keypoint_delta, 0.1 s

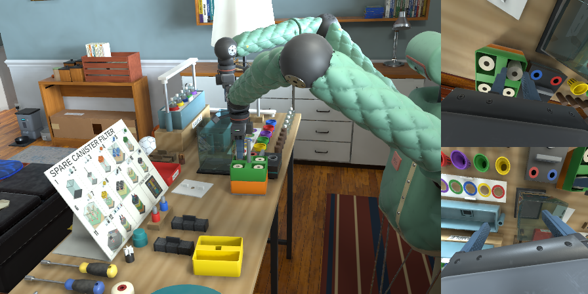R 7 470 1546, 0 100 0, 7 0 -100, 110. L 40 591 1330, 0 100 0, 17 0 99, 32. Base. Camera 717, -2 39 92, 100 5 0

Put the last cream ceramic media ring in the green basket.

R500500500499500499499500499 L500507500499500496500500505
